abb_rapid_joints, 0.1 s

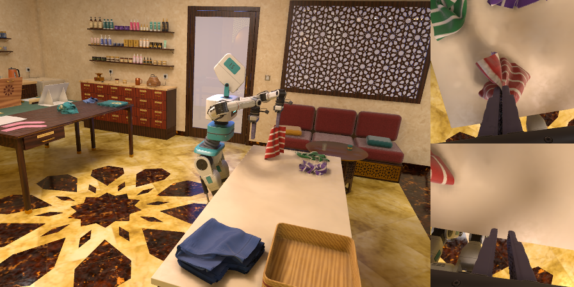R joints 130 63 -112 122 -68 93 -124, 360 -270 232, 0 0 -100, 0 -100 0, 19. L joints 105 6 -82 66 100 -105 59, 501 5 272, 0 0 -100, -6 -100 0, 2. Torso joints 345. Base. Camera 716 -2445 857, -27 91 -30, 95 30 5
T_ROB_R: MoveAbsJ [130.0,62.6,-111.7,121.6,-67.8,93.1,-123.8], vmax, fine, tool0;
T_ROB_R: g_MoveTo 18.5;
T_ROB_L: MoveAbsJ [104.7,5.8,-81.8,65.8,99.8,-104.5,59.1], vmax, fine, tool0;
T_ROB_L: g_MoveTo 2.4;
Set_torso [345.4];
Set_base [0.0,0.0,0.0];

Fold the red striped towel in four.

T_ROB_L: MoveAbsJ [104.7,5.9,-81.8,66.0,99.8,-104.4,59.2], vmax, fine, tool0;
T_ROB_L: g_MoveTo 3.2;
